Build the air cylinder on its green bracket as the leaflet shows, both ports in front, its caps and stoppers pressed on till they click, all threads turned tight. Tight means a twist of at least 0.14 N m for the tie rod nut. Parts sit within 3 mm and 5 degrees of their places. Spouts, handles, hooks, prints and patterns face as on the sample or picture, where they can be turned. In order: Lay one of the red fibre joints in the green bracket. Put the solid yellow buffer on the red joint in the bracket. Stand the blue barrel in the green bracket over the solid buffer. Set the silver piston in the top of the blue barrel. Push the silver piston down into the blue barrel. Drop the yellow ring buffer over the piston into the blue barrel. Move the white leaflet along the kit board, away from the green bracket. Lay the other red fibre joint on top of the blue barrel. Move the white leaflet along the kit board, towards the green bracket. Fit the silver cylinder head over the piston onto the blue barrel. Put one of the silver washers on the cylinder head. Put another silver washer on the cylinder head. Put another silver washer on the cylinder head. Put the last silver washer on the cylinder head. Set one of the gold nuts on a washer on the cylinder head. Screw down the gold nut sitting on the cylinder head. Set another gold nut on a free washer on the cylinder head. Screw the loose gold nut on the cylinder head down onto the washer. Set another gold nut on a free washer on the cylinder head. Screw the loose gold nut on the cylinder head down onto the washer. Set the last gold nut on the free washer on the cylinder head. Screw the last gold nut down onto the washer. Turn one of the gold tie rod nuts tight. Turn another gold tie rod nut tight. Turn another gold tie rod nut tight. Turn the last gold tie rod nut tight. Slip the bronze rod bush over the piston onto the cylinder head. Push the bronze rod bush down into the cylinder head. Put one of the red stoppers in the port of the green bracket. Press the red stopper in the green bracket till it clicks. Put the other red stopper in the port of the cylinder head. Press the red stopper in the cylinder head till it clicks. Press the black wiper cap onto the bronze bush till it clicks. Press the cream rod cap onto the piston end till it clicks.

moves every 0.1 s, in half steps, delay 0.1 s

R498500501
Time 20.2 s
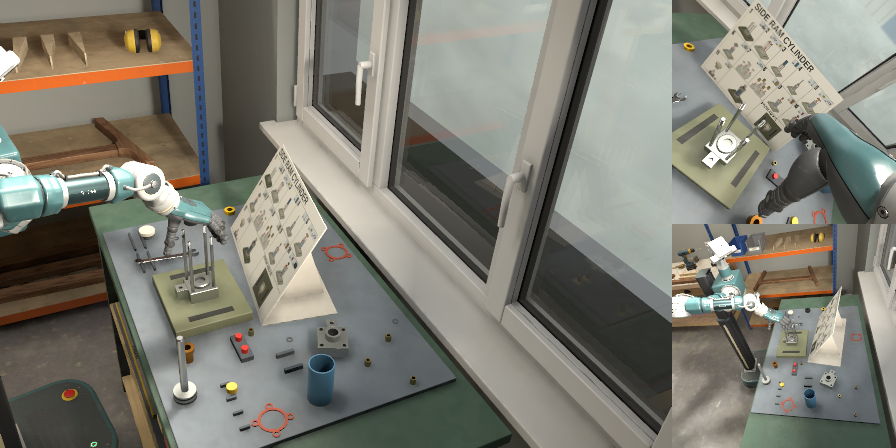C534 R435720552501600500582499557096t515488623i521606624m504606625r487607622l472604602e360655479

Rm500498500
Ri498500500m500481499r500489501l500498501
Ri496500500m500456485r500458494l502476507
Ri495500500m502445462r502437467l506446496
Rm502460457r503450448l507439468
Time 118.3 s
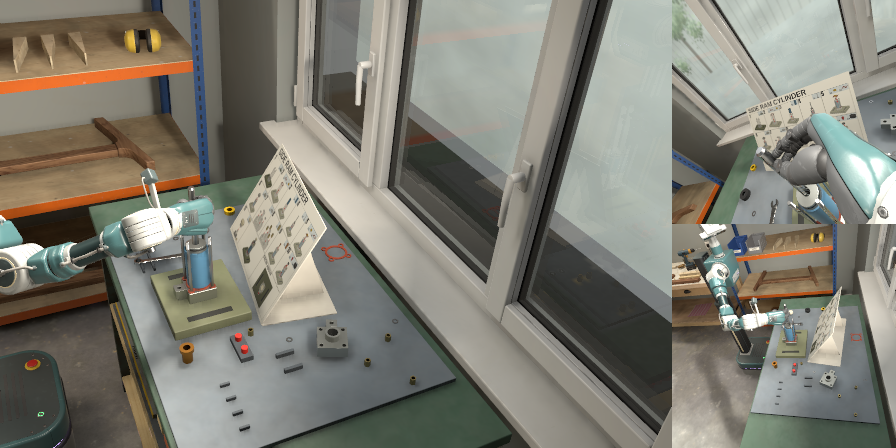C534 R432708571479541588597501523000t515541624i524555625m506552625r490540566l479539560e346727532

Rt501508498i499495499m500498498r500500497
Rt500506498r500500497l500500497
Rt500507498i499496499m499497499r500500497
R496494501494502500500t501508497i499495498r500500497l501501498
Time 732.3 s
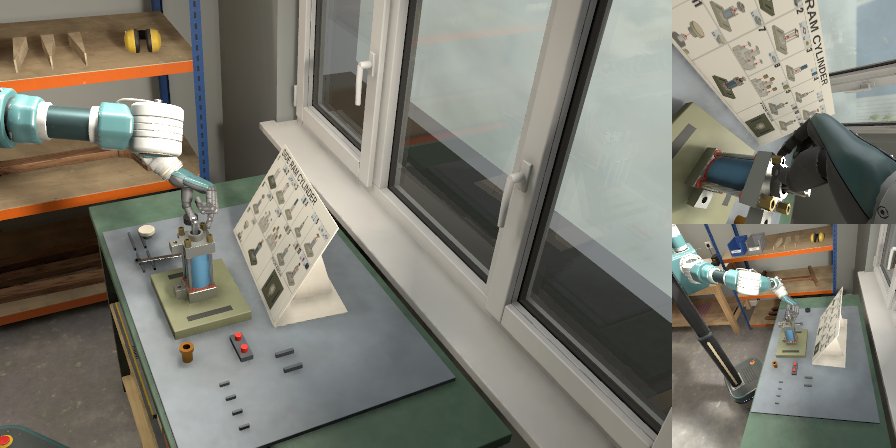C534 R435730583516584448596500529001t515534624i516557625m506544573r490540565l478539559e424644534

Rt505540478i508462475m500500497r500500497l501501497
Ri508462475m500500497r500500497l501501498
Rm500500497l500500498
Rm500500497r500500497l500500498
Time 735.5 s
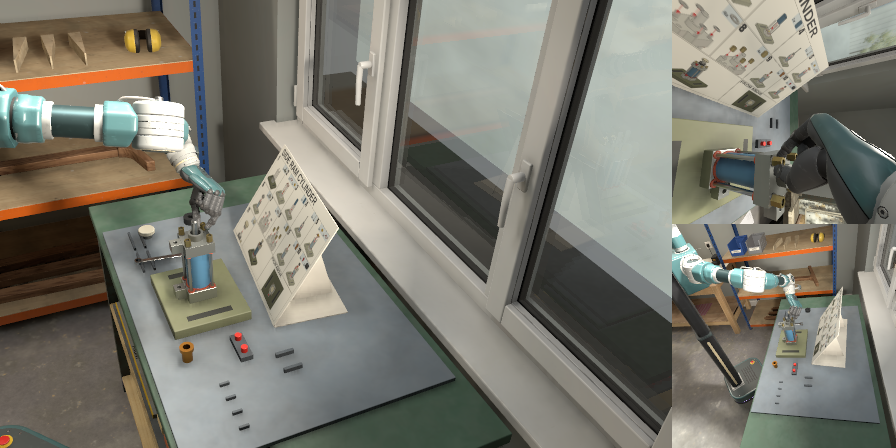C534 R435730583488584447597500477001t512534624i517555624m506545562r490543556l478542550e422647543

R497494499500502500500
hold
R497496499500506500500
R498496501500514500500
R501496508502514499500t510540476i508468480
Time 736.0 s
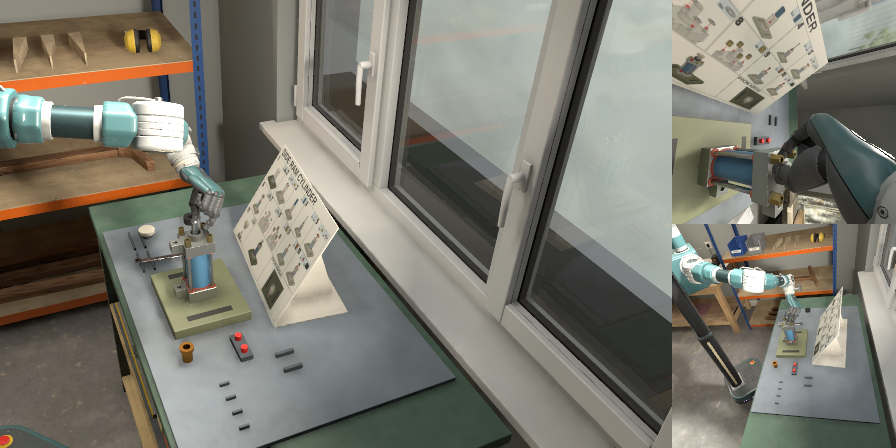C534 R434730580485583447596500472000t517539622i517549623m506545562r490543556l478542550e422647542

Rt504534480i507470479
R507496519
hold
hold
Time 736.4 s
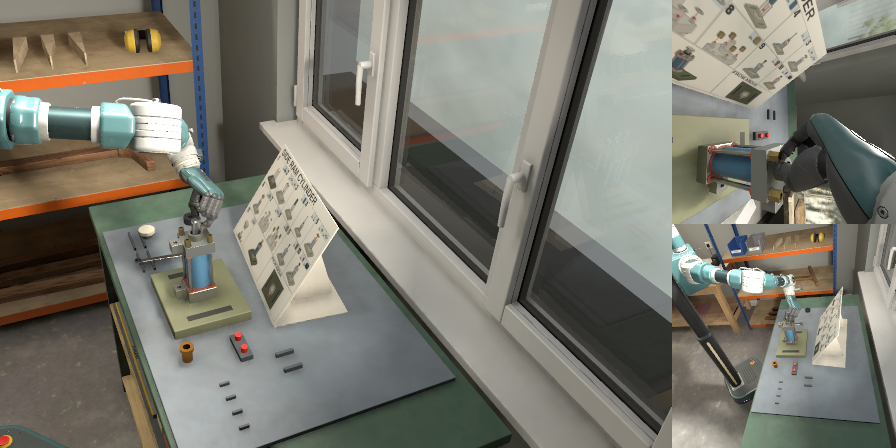C534 R434730580483583447595500469000t517540622i517548622m506545562r490543556l478542550e422648543

Rt501518492i503484491
R507494521t501500500i500499500
R505492521t500499500i500501500
R505490520t502500499i500501499
R500488513t503502499
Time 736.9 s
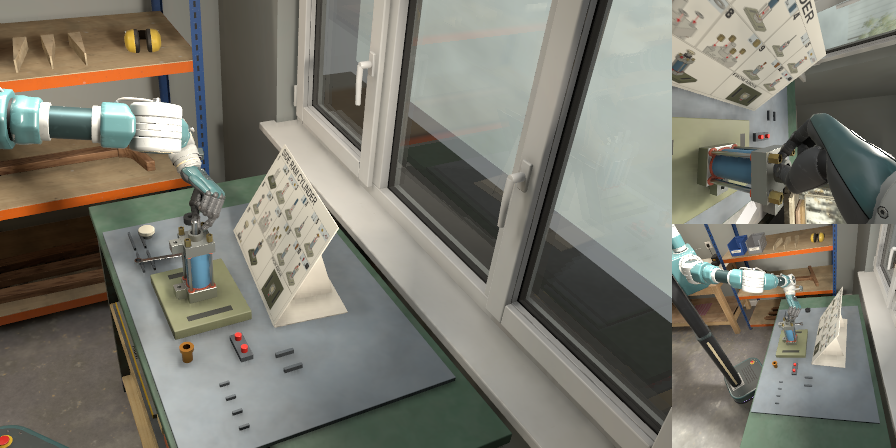C534 R435730582484584448595499469001t514533623i516554624m506545562r490543556l478542550e422647544

R498484507t503503498i500498498
R497478503t503500499i500503499m500499504r500498503l500499503
R496476499t502500500i499507501r500499503
R495480498t501497501i499509502m500499508r500498506l501498506
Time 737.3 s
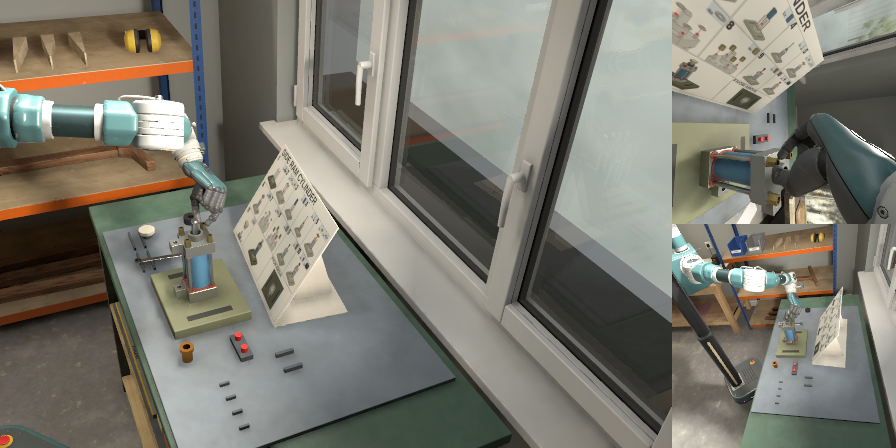C534 R436726583484584448595500470003t516532622i516556623m507544564r490542558l478541552e422646543

R497482497t499497502m500500505l500499503
R497488497m500500504l501498503
Rm500500502r500500502l501499503
R496498499i499501500m500500502r500500502
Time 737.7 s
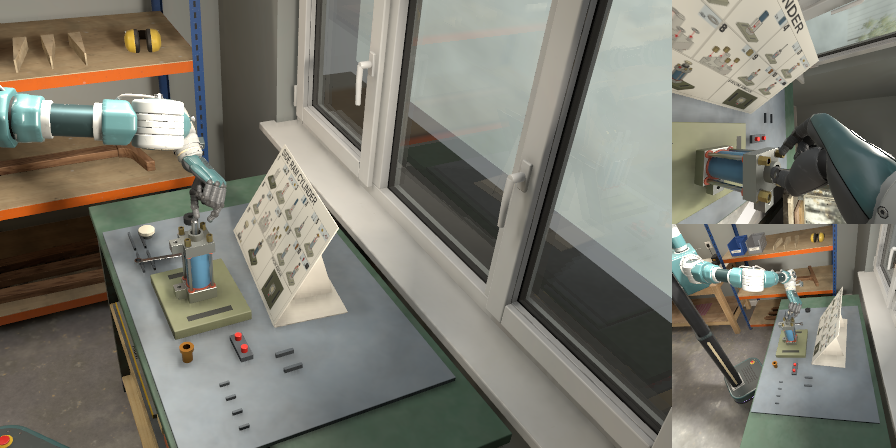C534 R435724583484584448595500470010t515529624i516564625m507544571r490541563l478539557e423645542

Rm500500502r500500502
Rm500500502r500500502l500500501
R497498499
Rm500500502
R497500499
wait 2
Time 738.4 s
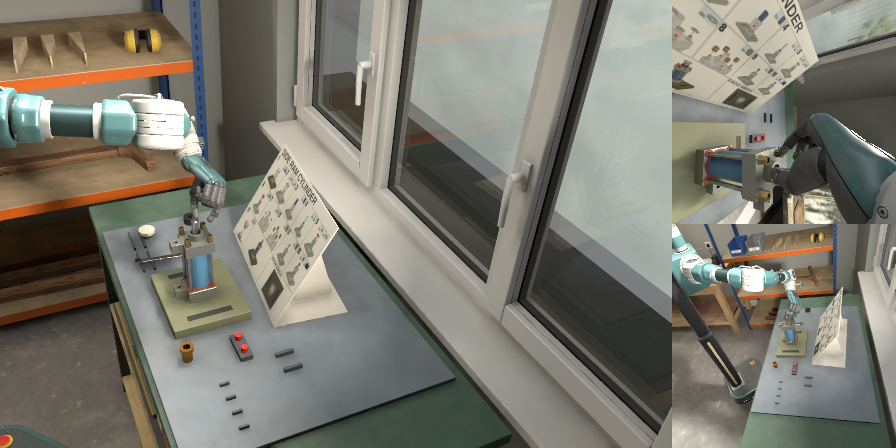C534 R435724583483584448595500469011t515529625i515565625m507544574r490541566l479539559e423645542

hold
R496500501498494501500
R496500501496488499500
R494502502492480501500
R494502502489474500500
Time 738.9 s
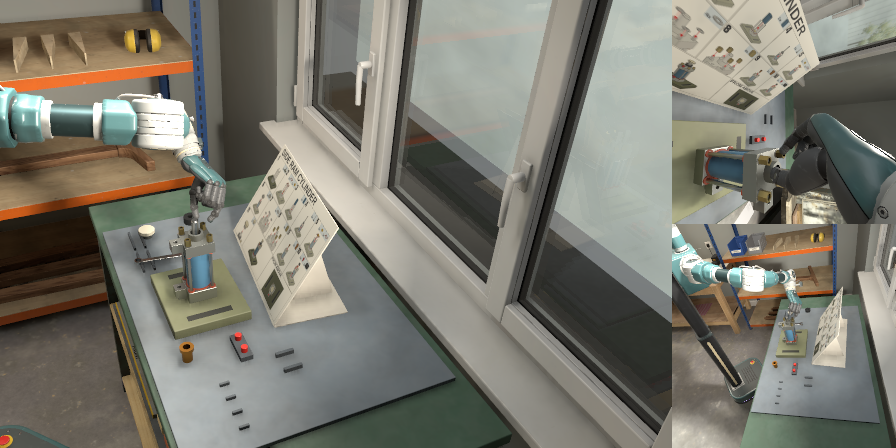C534 R435724583486583445597499475011t515529625i515565625m507544574r490541566l479539559e422645543

R492504503487468500500
R491506503487466500500
R490506501487466500500e498494511
R492508501490470501500
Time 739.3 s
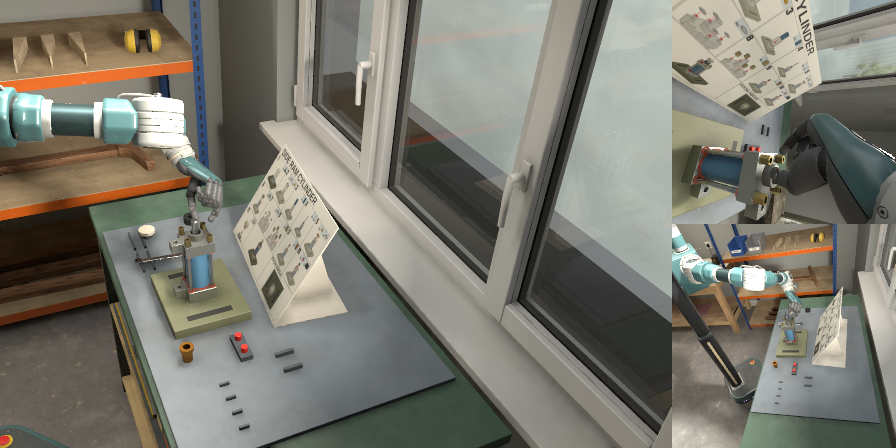C534 R435725584499577437600499498011t515529625i515565625m507544574r490541566l479539559e422645545

R494508502492476501500
R496512499492482501500
R496518499496490499500
R496522499500496500500
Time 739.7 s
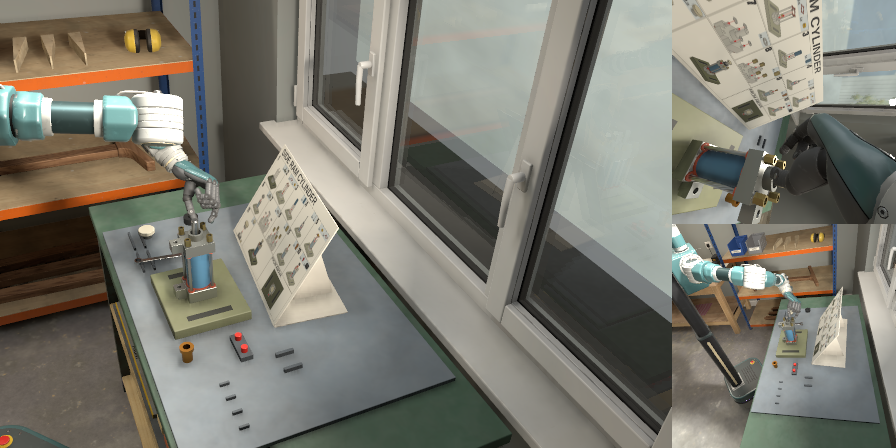C534 R435727584510573432599500514011t515529625i515565625m507544574r490541566l479539559e422646546

R496516499
R497504499
hold
hold
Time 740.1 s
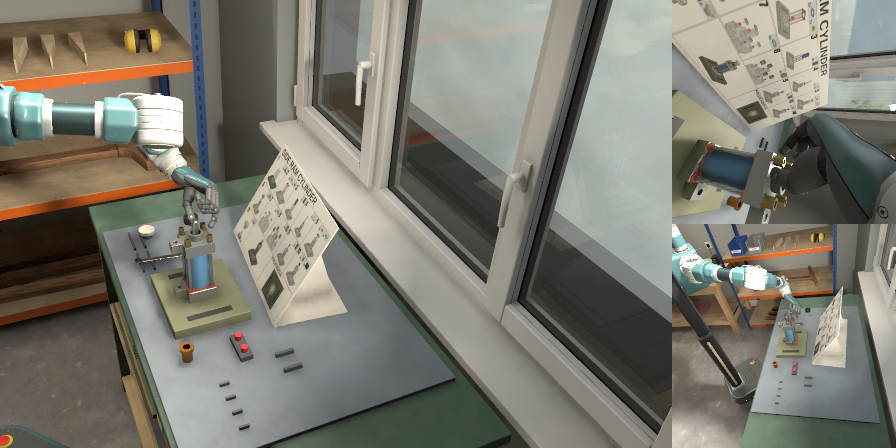C534 R435730584510573433599500515011t515529625i515565625m507544574r490541566l479539559e421647546

R499498496
hold
hold
R497496499
hold
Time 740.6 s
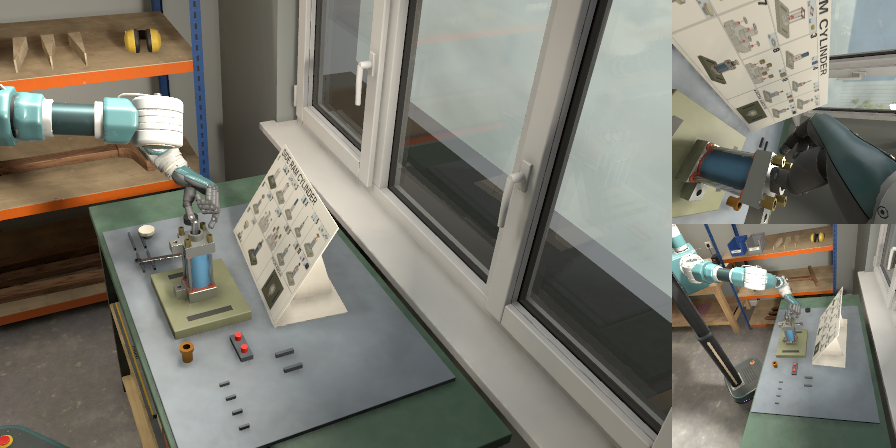C534 R435730583510573433599500515011t515529625i515565625m507544574r490541566l479539559e422646546

R497498499
Rt500504500i500498501
Rt500506500i501496501
Ri501495500
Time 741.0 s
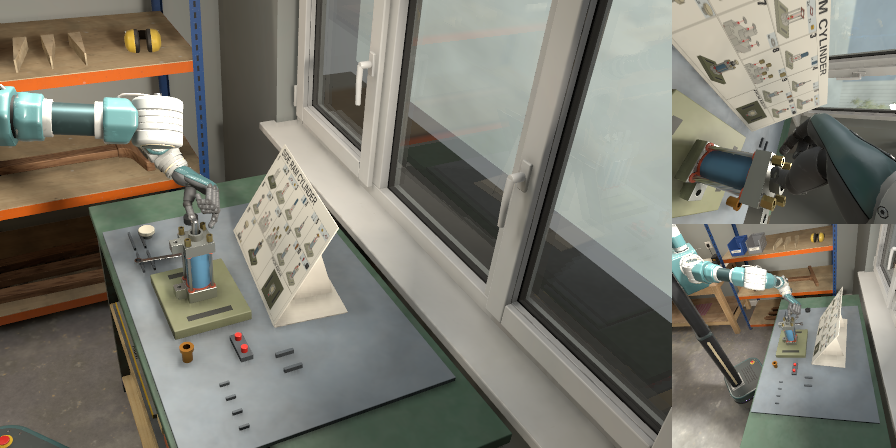C534 R435730583510573433599500515007t515532625i515564626m507544575r490541566l479539559e422646546

Ri501493500
Rt500500499i501493500
Ri501494500
Rt500509497i501491497m499500499
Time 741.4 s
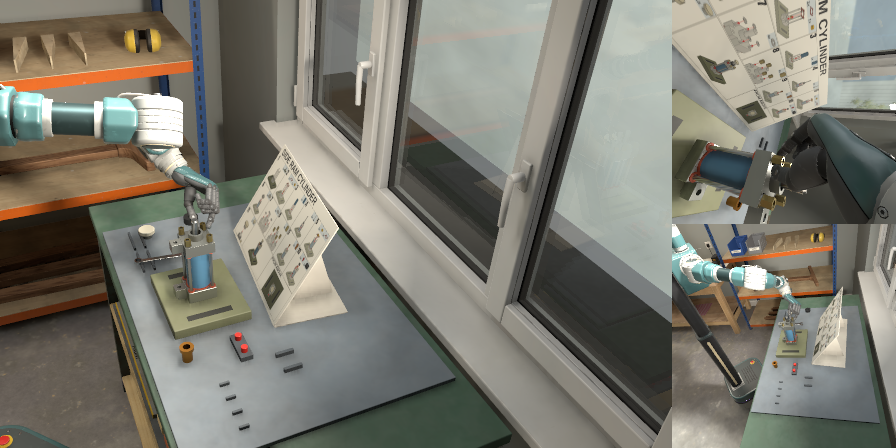C534 R435730584510573433599500515004t515532624i516558627m507544575r490541566l479539559e422646546

Rt503527490i504476488m500500497r500500498l500501498
Rt505540481i507464478r500500497l501500497
Rt506543476i509461474m500500497l501501497
Rm500500497r500500497l501501497
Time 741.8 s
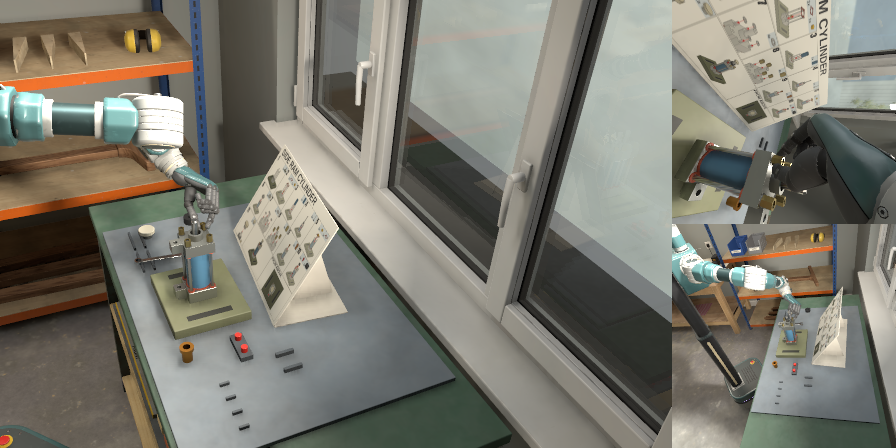C534 R435730583510573433599500515000t515535624i516556625m507544571r490541563l479539557e422646546

Rm500500497r500500497
Rm500500497l500500498
Rm500500497r500500497l500500498
hold
R498498501500502500500m500500497r500501497l500501498
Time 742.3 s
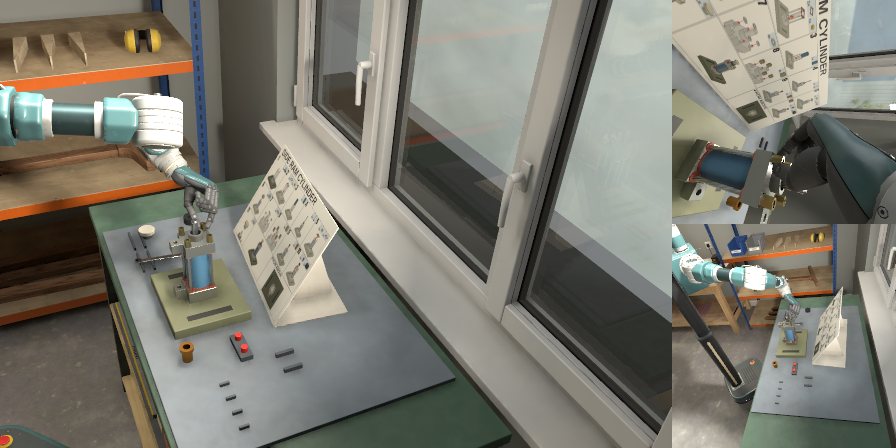C534 R435730583510573433599500515000t515535624i516556625m507544567r490541559l479540553e422647546

R500498500500510500500
R500498500500522500500m500500497
R502498499500528500500m500501498r499501499l500501499
R502498499500528500500
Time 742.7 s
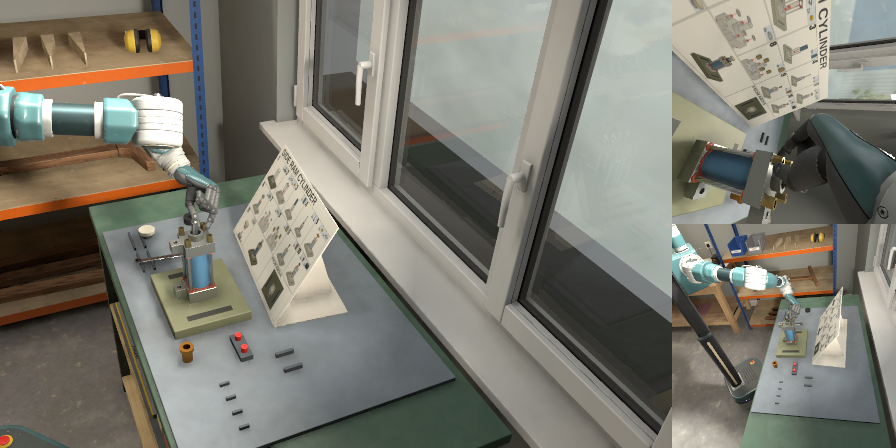C534 R435730583502573432600500502000t514535624i516556625m507544564r490542557l478541552e421648548

R502496499500528500500
R502496499500528500500
R502496499500528500500
R499496498500526500500
